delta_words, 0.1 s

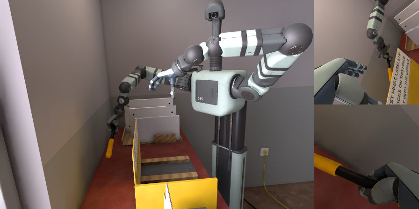R -263 393 1009, 21 97 -12, -96 22 17, 0, tips 13 39 102, 18 44 104, 4 40 102, -9 38 100. L 20 120 741, -24 96 16, 77 29 -56, 81, tips 13 10 103, 18 -89 104, 3 -90 105, -11 -90 102. Base. Camera 576, -1 22 97, 100 4 0

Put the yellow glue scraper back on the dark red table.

R right 4 down 43 away 18 tipaway 3 ccw 2 tipright 1t507521489i498477486m500497498r500500500 L right 0
